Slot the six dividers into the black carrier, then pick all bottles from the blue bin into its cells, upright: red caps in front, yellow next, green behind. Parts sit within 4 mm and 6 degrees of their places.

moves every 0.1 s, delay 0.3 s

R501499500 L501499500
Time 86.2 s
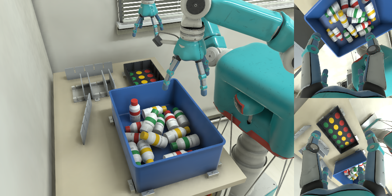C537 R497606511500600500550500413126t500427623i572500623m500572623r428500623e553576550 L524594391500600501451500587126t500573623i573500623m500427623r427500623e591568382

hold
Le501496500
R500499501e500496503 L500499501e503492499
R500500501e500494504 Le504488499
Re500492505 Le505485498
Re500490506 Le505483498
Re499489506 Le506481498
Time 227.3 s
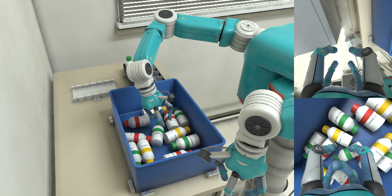C537 R508655414536592485407534488001t500469623i525500623m500483579r473500624e514588487 L547625328501600500428501570043t500528623i528500623m500472623r472500623e611558299

R499499501513535495500
R499498501513535495500e501491499
R499498501513534494500
R498498502513534494500
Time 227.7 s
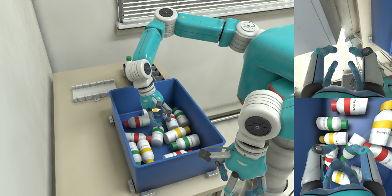C537 R507655414536592485418539541001t500469623i525500623m500483579r475500623e514586487 L547625328501600500428501570043t500528623i528500623m500472623r472500623e611558299

R499498501513534495500
R499498501513535495500
R499498501513535494500
R498498502513534494500e501492498
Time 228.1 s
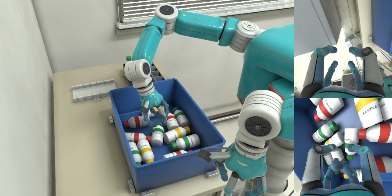C537 R506654415536592485454532583001t500469623i525500623m500483579r475500623e514584487 L547625328501600500428501570043t500528623i528500623m500472623r472500623e611558299

R499498502513534495500
R499499501513534495500
R499499501513535494500
R499498501513535494500
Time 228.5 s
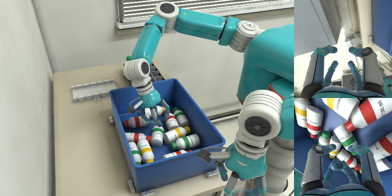C537 R505654415535592484504516599001t500469623i525500623m500483579r475500623e515581486 L547625328501600500428501570043t500528623i528500623m500472623r472500623e611558299

R499498501513534494500
R499498502513534494500e501491495
R499498502513534494500
R499498501513535494500
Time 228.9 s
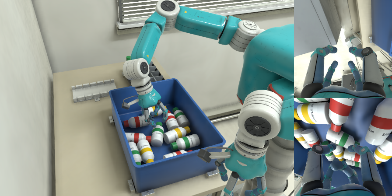C537 R504654415535592484553495585001t500469623i525500623m500483579r475500623e515578485 L547625328501600500428501570043t500528623i528500623m500472623r472500623e611558299

R499499501513535494500
R499498501513535494500
R499498501513534494500
R499498501513534494500
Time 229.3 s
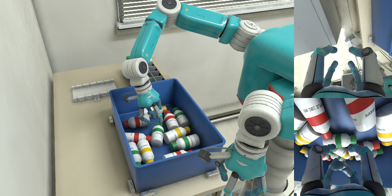C537 R504654416535592484586476545001t500469623i525500623m500483579r475500623e516575484 L547625328501600500428501570043t500528623i528500623m500472623r472500623e611558299

R499498502513534494500
R499498502513535494500e502490494
R499498501513535495500
R499498501513534495500
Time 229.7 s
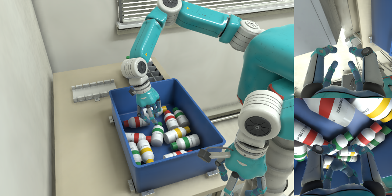C537 R503654416535592483593464492001t500469623i525500623m500483579r475500623e516572482 L547625328501600500428501570043t500528623i528500623m500472623r472500623e611558299

R499499502513534494500
R498499501512534494500
R499498501512534494500
R499498501513534494500e501497499
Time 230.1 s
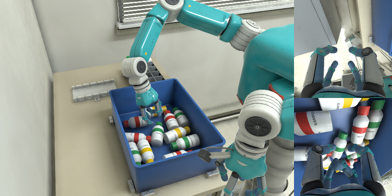C537 R502654417534593483572463441001t500469623i525500623m500483579r475500623e517568480 L547625328501600500428501570043t500528623i528500623m500472623r472500623e611558299

R499498502512532494500
R499499502510528495500
R500498501507520496500
R500498500504512498500
